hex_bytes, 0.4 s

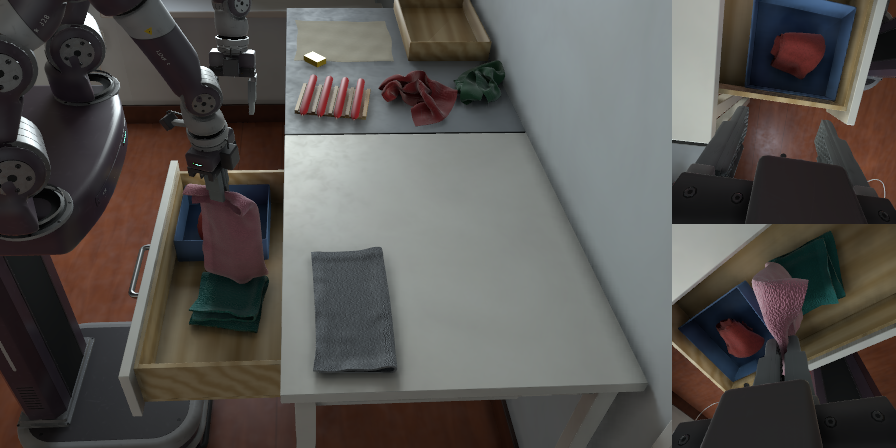R -202 744 897, 2 100 8, -32 8 -94, 8. L -211 743 1191, -3 96 -28, -100 -4 -3, 69. Base. Camera 1015, 1 67 74, 100 -2 0

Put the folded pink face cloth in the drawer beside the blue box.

84394991C87E7EC781F48800800800800800800442800800800
